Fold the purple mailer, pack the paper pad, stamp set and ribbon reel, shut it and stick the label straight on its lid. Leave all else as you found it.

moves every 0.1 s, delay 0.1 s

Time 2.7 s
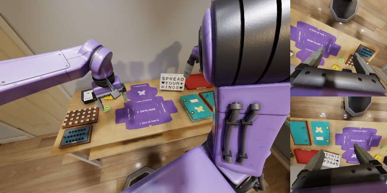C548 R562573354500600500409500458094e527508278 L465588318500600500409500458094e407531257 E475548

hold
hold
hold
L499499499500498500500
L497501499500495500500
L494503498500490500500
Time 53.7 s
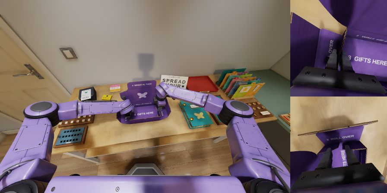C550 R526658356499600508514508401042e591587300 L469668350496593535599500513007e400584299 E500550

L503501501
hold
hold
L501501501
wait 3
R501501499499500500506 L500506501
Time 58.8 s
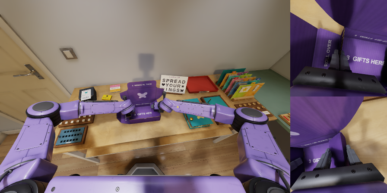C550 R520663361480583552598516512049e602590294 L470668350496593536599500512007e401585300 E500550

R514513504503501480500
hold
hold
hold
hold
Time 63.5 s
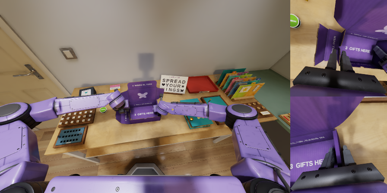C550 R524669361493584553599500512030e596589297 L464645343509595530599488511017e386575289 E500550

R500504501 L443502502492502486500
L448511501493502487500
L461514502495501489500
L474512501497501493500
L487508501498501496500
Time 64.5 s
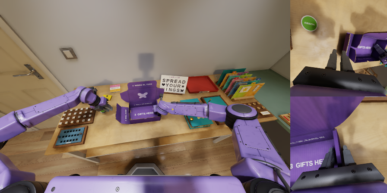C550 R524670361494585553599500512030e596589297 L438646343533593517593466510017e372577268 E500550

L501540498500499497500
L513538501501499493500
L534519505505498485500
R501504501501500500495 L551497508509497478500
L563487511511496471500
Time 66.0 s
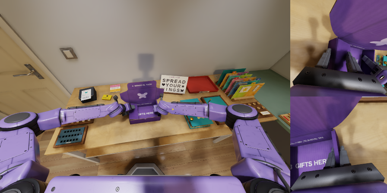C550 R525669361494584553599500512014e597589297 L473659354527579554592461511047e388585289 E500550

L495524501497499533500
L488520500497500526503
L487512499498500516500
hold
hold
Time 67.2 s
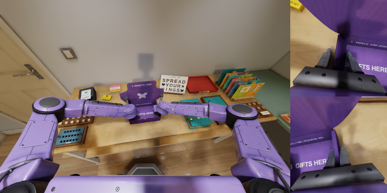C550 R524669361493584553599501512014e596589297 L470667354488584554599506512045e406581302 E500550

L499501500500500501500
L499506501
L500510501
L500514501500500502494
L500517501
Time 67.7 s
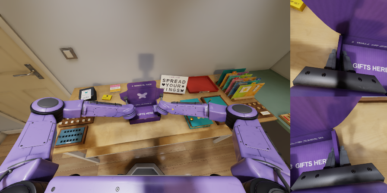C550 R524669361493584553599500512014e597589298 L469668354489584554599505512019e405582302 E500550

L501517501
L501515501
hold
hold
hold
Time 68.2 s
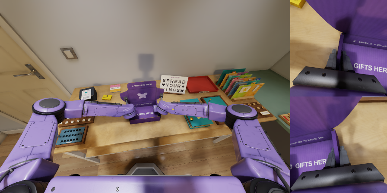C550 R525669362493584553599500512014e597589298 L469669355488585551599506513018e406583303 E500550

L501512502503501502507
hold
hold
hold
L501512503504501502490
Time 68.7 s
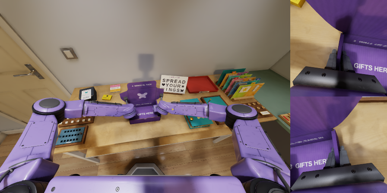C550 R525669362493584553599500512014e597589298 L469670354488586550599506513018e406583303 E500550

L501512503503501503500
L500513503503502507492
L499513503502502512493
L498513503501502517493
L497513502500501519492
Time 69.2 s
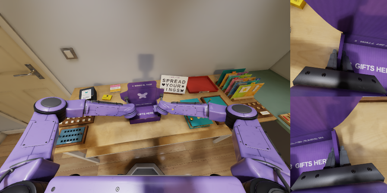C550 R525669362494584553599500512014e597589298 L468670355485585550599511512016e408582304 E500550

L496514502499500520492
L496513502498499520491
L496513502499498517490
L497513502500498513490
L497513503501498510490
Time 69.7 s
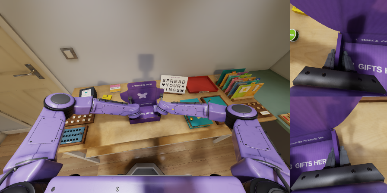C550 R525669362494584553599500512014e597589298 L467670354472583548596527510026e415580307 E500550

L498513503501498508490
L498513503501498508490
hold
hold
R500501503501500500514 L500508503503499500510
R500499503 L503503503504499491505
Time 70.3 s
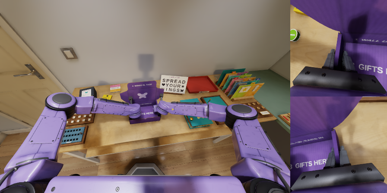C550 R525669362494584553599500512014e597589298 L467670355470583548595528510027e416580307 E500550

R501496504 L506496504507499483500
R501492503 L505488504507499480500
R500477502 L503470503506500486500
R501462499 L499453500504500492500
R504451497498500500500e511478497 L488446495504500498500
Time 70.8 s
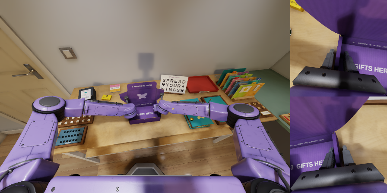C550 R525666361494584554599500512028e598587296 L469666354487585552599507512032e406580301 E500550

R507450492495501500500 L474453490504500500500
R514454487492502500500 L457469487504500500500
R519459480490502499500 L445483488504500500500
R527468473489503499500 L440493499504500499500
R532476468489503499500 L441496513504500500500
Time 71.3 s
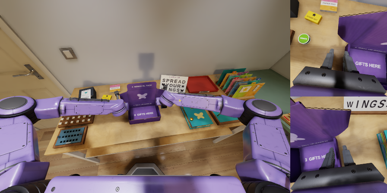C550 R529646357494588548599501510028e604577294 L456649350489582557599504512032e390570292 E500550

R537485464489503499500 L446497529504500500500
R540491463489503499500 L450497539504499500500e482506478
R540497462489503499500 L455497546504500500500
R540500462489503499500 L459497550504500499500
R540502461488503499500 L466497554504500499500
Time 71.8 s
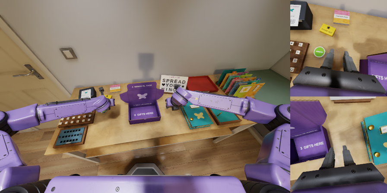C550 R544639342497594534600501506028e616571282 L433647362490578561599503513032e378572279 E500550

R540503461488503499500 L475497558504500499500
R540506462488503499500 L486497562505500500500
R540509462489503499500 L494497565505500500500
R540513463489503499500 L500497566505500500500
R537515464489503499500 L503498562504500500500
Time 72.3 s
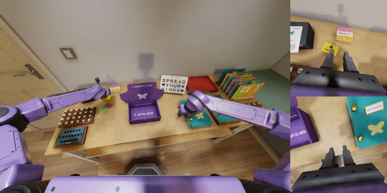C550 R561640326499598519600501502028e627571266 L423646387491575566599501513032e385573286 E500550

R525513475 L504498543503500499500
R513507487 L504499522
hold
L501500500501500500500
hold
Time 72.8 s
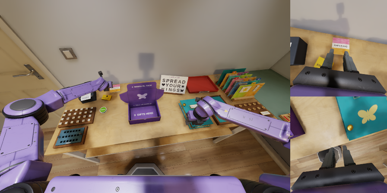C550 R570645316500600509600500499028e630573255 L423645404491572568599500513032e394576295 E500550

hold
hold
hold
hold
R500500499
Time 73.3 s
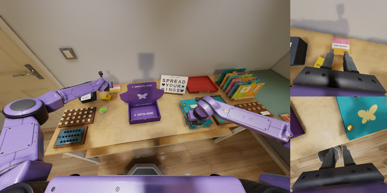C550 R570644316500600509600500499028e630573255 L424646404491572569599500513032e394576295 E500550

R500499498
L500500499
hold
hold
hold
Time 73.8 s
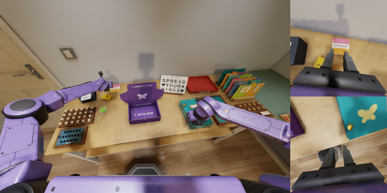C550 R570644316500600509600500499028e631573255 L424646404491572569599500513032e394576295 E500550

B501500500
B508500500
B518500500
L500501502 B524500500
B518500501
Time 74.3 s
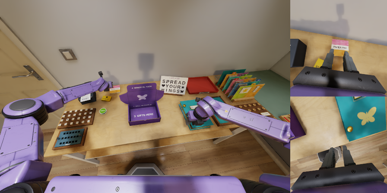C550 R570644316500600510600500499028e631573255 L424645404491571569599500513032e394576295 E500550

hold
R500499497
hold
hold
hold
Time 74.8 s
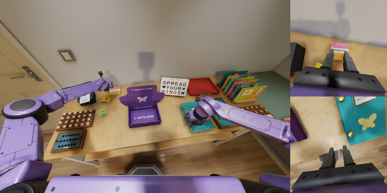C550 R570644317500600510600500499028e631573257 L424645404491572569599500513032e395576297 E500550

hold
hold
hold
hold
hold
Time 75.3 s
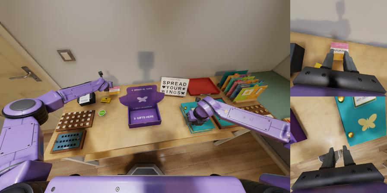C550 R570644316500600509600500499028e631573255 L424645404491572569599500513032e394576295 E500550

hold
L500511501500500500480
L500519501
L500523500
L500518501
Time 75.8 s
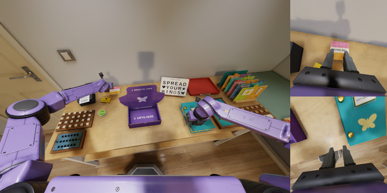C550 R570644316500600509600500499028e631573255 L424648404491572569599500513032e395577296 E500550

L500511501
hold
hold
hold
hold
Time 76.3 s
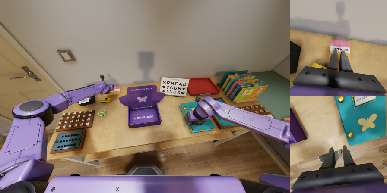C550 R570644316500600509600500499028e631573255 L424653404491572569599500513012e397580296 E500550

hold
L498514514
L497528528
L496540534
L497541530
L498534518
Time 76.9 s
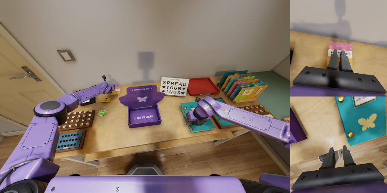C550 R570644316500600509600500499028e631573255 L423662413491572569599500513012e405586301 E500550

L499524507
L499512501
hold
hold
hold
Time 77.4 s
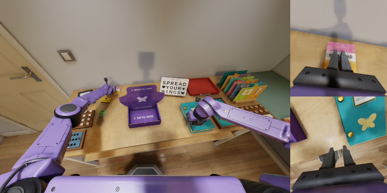C550 R570644316500600509600500499028e630573256 L422669417491571570599500513012e416594304 E500550

L505507496497505500500
L510507492495510500500
L518508486493516500500
L524508482491519500500
L526508480491521501500
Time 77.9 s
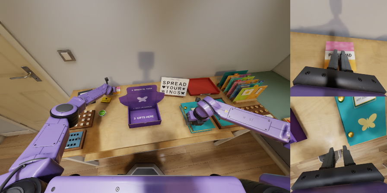C550 R570644316500600509600500499028e631573255 L426669414499574567600501501011e413593303 E500550

L527507479491521501500
L523507474492518500500
L517507468494514500500
L511507461
L507506456497505500500
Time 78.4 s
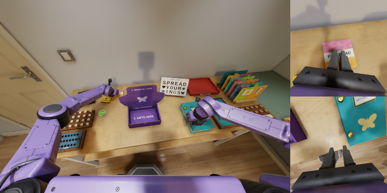C550 R570644316500600509600500499028e631573255 L435669404514580559597501476011e405590300 E500550

L505506454
L504506453
L504506454498501500500
L504506454498502500500
L504506454
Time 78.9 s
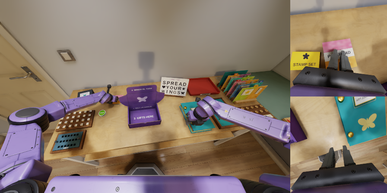C550 R570644316500600509600500499028e631573255 L437669387516580558596500473012e391585292 E500550

L503506454
L500506454e478502475
L496506454
L493506454
L493506455
